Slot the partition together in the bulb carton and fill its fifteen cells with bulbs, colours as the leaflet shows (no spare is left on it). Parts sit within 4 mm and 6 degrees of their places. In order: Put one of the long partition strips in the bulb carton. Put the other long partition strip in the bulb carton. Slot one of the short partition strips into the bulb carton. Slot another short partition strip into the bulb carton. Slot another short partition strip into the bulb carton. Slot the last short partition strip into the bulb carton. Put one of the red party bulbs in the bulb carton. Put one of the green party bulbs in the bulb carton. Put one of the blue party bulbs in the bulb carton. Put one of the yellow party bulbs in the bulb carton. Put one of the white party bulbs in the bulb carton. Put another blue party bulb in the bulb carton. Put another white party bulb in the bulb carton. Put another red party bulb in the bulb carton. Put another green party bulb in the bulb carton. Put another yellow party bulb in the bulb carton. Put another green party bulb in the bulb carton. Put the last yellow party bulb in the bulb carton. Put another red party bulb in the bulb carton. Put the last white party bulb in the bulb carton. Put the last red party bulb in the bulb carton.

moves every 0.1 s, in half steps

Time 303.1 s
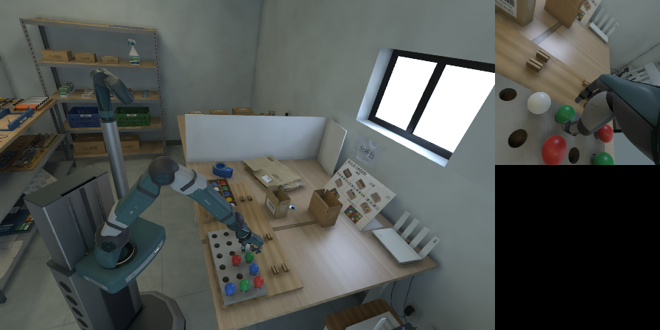C531 R526728437489599504599510510031t515515624i515578625m507544574e441612417

R497528500t500505500i500495500
R499534502
R500530500t500505500i500495500
R500518500t500504500i500495500
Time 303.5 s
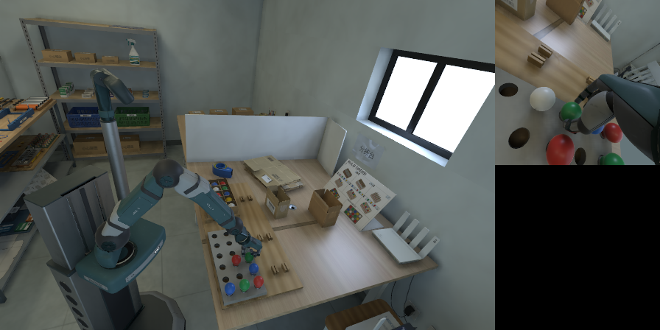C531 R526735438489599504599511511025t515519624i515574626m507544574e444615418

Rt500501500i500498500
Rt500505499i501494499m500500499
R498504499t500509498i501492498m500500497
hold
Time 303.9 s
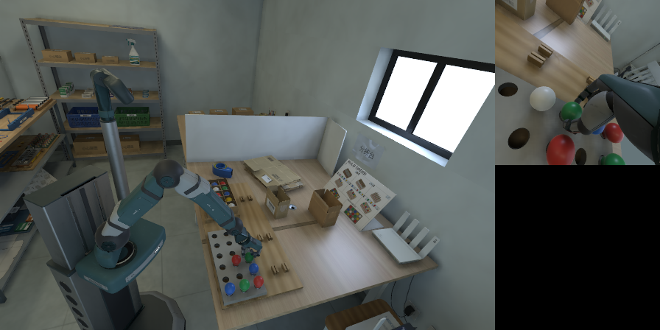C531 R526735438489599504599510510025t515519624i515573625m507544572e444615418

Ri501492499m500500497
R500500500m500500497
R500484500t501508499m500500497
R500464500
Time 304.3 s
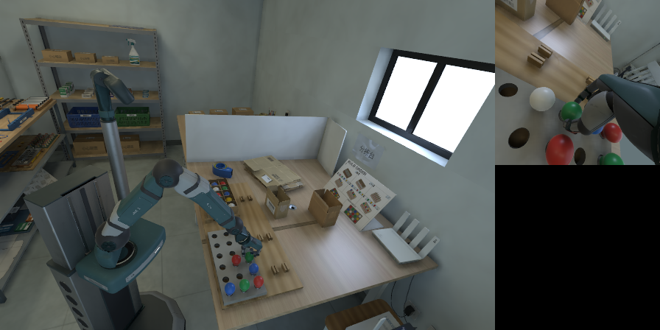C531 R526733438489599504599511510025t515519624i516573626m507544569e444615418

R500436500m500500497
R499418502
R494416510500498500500
R486426522500494500500m500500497
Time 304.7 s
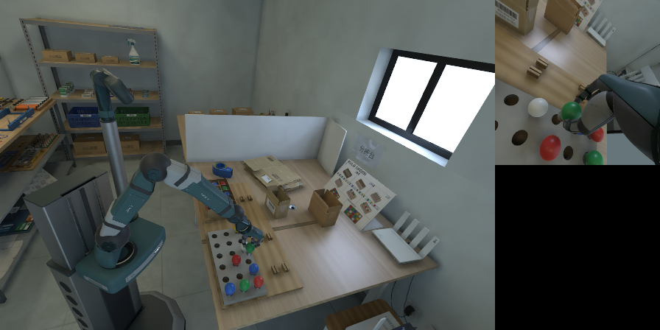C531 R525717439489599504599510512025t515519624i516573626m507544566e435609416

R473448550500488500500
R459468576499482502500
R449486593499478502500m500501498
R447496599500476500500
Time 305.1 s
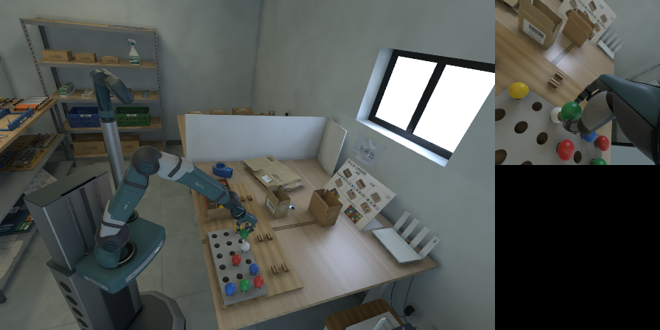C531 R516711455489599502596510525025t515519624i516573626m507545563e428605419

R444500602500476500500
R443500604502476501500
R445500605502476501500
R443502604502476501500
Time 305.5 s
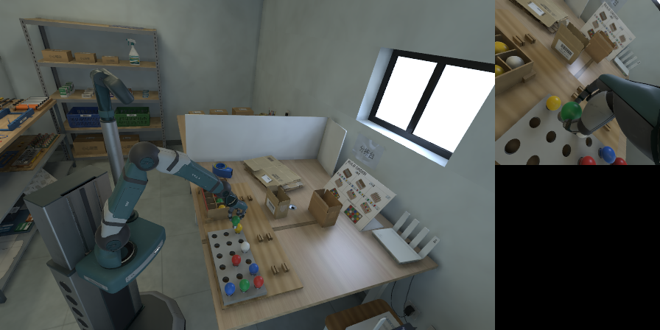C531 R505711475488599500590511542025t515519624i516573626m507545563e424605425

R443502604502476501500
R443500604500476500500
R442498605500476500500
R442500605502476501500
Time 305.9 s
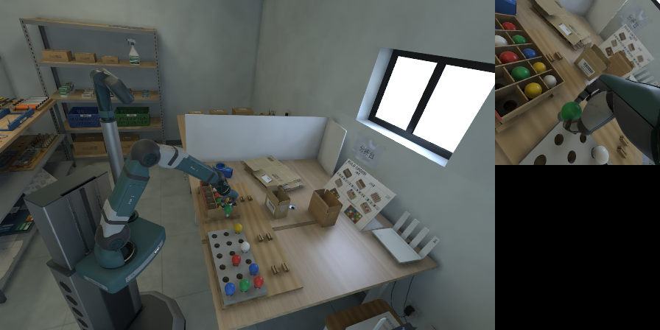C531 R494711496488599497581511557025t515519624i516573626m507545563e422606431

R442500605503478500500
R441500603503478500500
R441500603500478500500
R441500603500478500500
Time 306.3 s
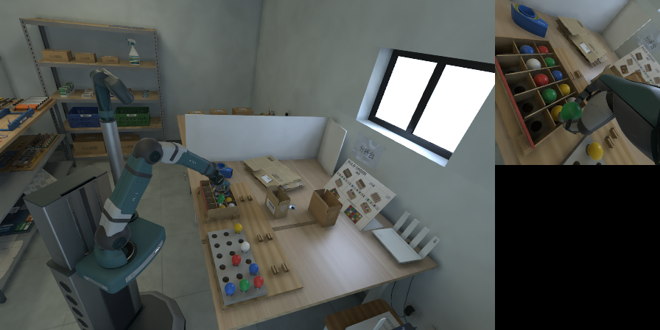C531 R482711518489599496571511570025t515519624i516573626m507545563e421608440

R441500603500480500500
R441500603502480501500
R441500600502482501500
R443500601503482500500
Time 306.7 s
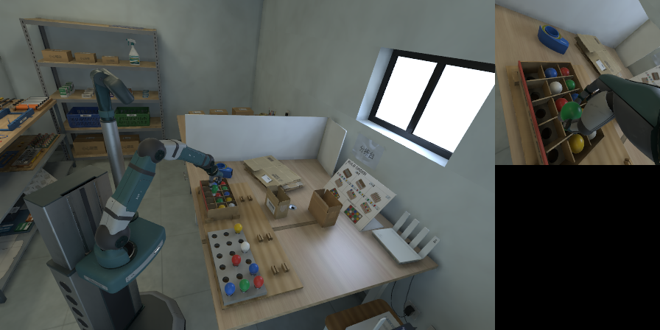C531 R471711539489599494560511579025t515519624i516573626m507545563e420613450

R443500601501482498500
R441500600500482500500
R443500598500484500500
R445502592503486500500
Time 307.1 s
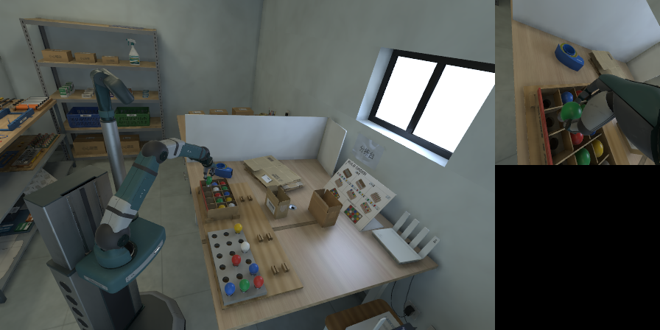C531 R459711559490599493549511586025t515519624i516573626m507545563e418621461

R456516573503488500500
R469532552
R484540528502496501500
R494536510
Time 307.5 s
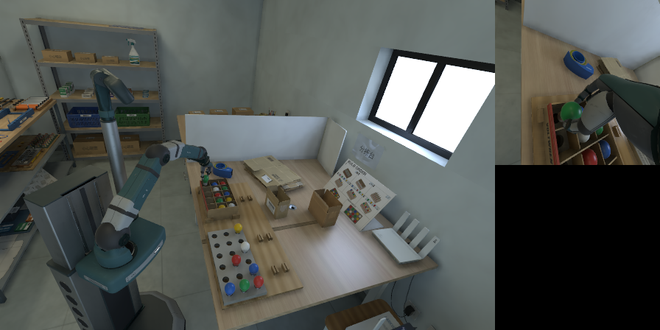C531 R454718569491599492545511588025t515519624i516573626m507545563e418629470

R497520500
hold
hold
hold
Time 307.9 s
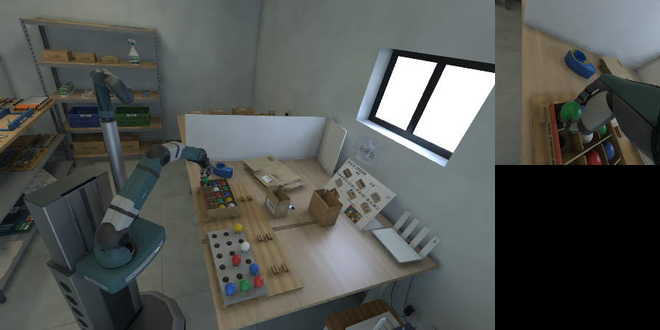C531 R454720569491599493545511589025t515519624i516573626m507545563e418630470

R503512500
R504524501501500498500
R503534503t502508499i500492498
R502536501
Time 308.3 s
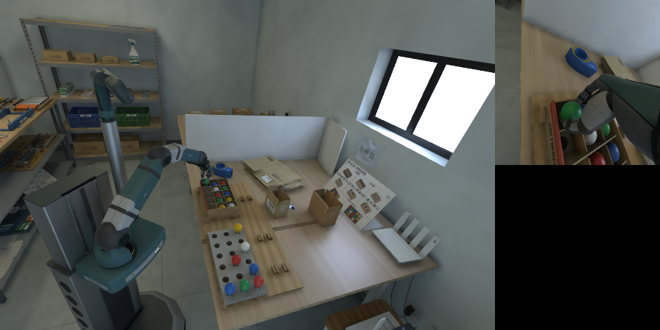C531 R454725569491599493545510589025t516519624i515573625m507545563e418632472

R500532500
R500522497
R500510497
hold
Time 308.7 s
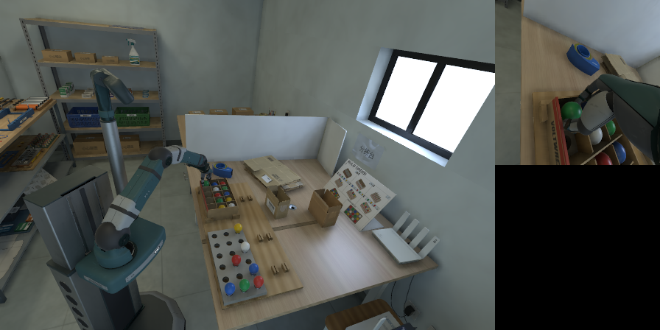C531 R454729569491599494545510589025t517519624i514572625m507545563e419633473

hold
hold
Rt499509499
hold
